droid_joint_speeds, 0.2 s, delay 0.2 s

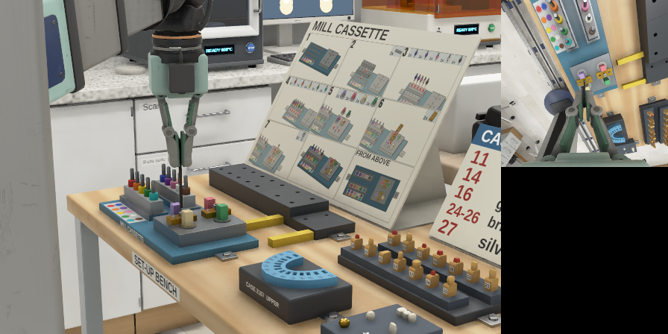R joints 51 98 84 84 1 -97 -32, 447 -482 125, 1 0 -100, -32 -95 0, 3. Torso joints 625. Camera -529 -24 390, 84 -49 -25, -50 -86 -1

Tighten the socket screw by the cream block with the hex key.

[0.00, 0.00, 0.004, 0.004, 0.00, -0.03, -2.15, 1.00, 0.000]
